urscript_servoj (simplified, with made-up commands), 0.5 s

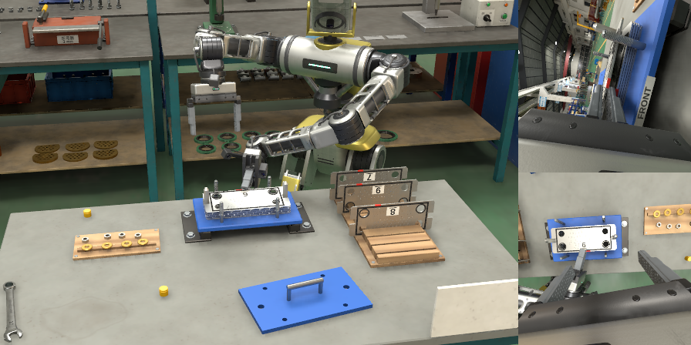R joints 107 13 -91 50 101 -87 -10, 608 -74 265, 22 17 -96, 74 -67 5, 110. L joints 75 -3 -111 78 2 -101 27, 566 -8 82, 94 32 -14, -11 -9 -99, 9. Torso joints 405. Base. Camera 2046 847 1002, -78 -43 -45, -48 88 1
right: servoj([1.8733, 0.2229, -1.5845, 0.8742, 1.7628, -1.5177, -0.1738])
right: rq_move(0)
left: servoj([1.3071, -0.0522, -1.9375, 1.3642, 0.0284, -1.7610, 0.4753])
left: rq_move(235)
set_torso([0.405])
set_base([0.000, 0.000, 0.0000])

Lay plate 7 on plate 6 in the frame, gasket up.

right: servoj([1.8734, 0.2219, -1.5846, 0.8734, 1.7627, -1.5178, -0.1739])
left: servoj([1.3588, -0.0332, -1.8809, 1.5170, 0.0567, -1.8762, 0.4248])
left: rq_move(200)
